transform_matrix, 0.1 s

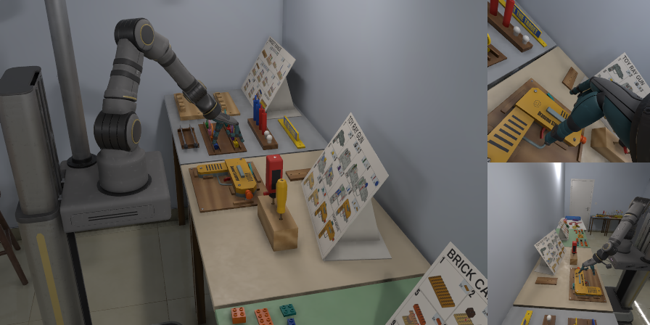R 410 282 147, 1 1 -100, 100 -8 1, 59, tips 13 -10 103, 13 87 105, 5 36 62. Base. Camera 111 -1297 901, 19 87 -46, 98 -22 -1
matrix: 0.082 0.997 0.006 0.410 0.997 -0.082 0.006 0.282 0.007 0.006 -1.000 0.147; gripper: 0.059; thumb: 0.013 -0.010 0.103; index: 0.013 0.087 0.105; middle: 0.005 0.036 0.062
base: 0.000 0.000 0.000

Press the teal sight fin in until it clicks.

matrix: 0.085 0.996 0.000 0.371 0.996 -0.085 0.000 0.269 0.000 0.000 -1.000 0.138; thumb: 0.012 -0.011 0.103; index: 0.013 0.089 0.104; middle: 0.005 0.037 0.062
